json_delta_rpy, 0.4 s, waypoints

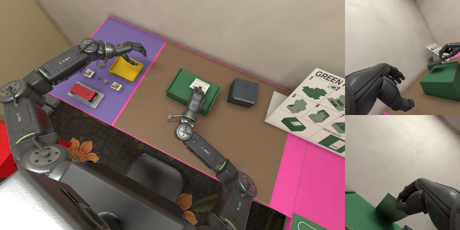R 549 -23 937, 85 7 -52, 53 -1 85, 0, tips 13 35 104, 20 45 105, 5 44 105, -9 35 48, -18 35 44. L 568 272 956, 23 -63 -74, -65 47 -60, 48, tips 13 -9 104, 18 -70 106, 3 -70 106, -11 -70 102, -23 -72 92. Base. Camera 208 -53 1556, 29 12 -95, 44 -90 2

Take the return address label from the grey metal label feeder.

{"right": {"position": {"x": -13.2, "y": -0.2, "z": -26.7}, "rotation": {"roll": -0.1, "pitch": 0.1, "yaw": 0.7}, "thumb": {"thumb_x": 0.0, "thumb_y": 5.0, "thumb_z": -2.0}, "index": {"index_x": -0.5, "index_y": -2.4, "index_z": -0.9}, "middle": {"middle_x": -0.9, "middle_y": -3.6, "middle_z": -2.0}, "ring": {"ring_x": -0.1, "ring_y": 0.2, "ring_z": -0.1}, "little": {"little_x": 0.3, "little_y": 0.0, "little_z": -0.1}}, "left": {"position": {"x": 0.0, "y": -0.1, "z": 0.1}, "thumb": {"thumb_x": 0.5, "thumb_y": -0.6, "thumb_z": 0.0}, "index": {"index_x": 0.0, "index_y": 0.1, "index_z": 0.0}, "middle": {"middle_x": 0.0, "middle_y": -0.1, "middle_z": 0.0}, "ring": {"ring_x": 0.0, "ring_y": 0.3, "ring_z": 0.0}, "little": {"little_x": 0.1, "little_y": -0.1, "little_z": 0.0}}, "base": {"forward": -0.1, "left": 0.0, "turn_left": 0.0}}
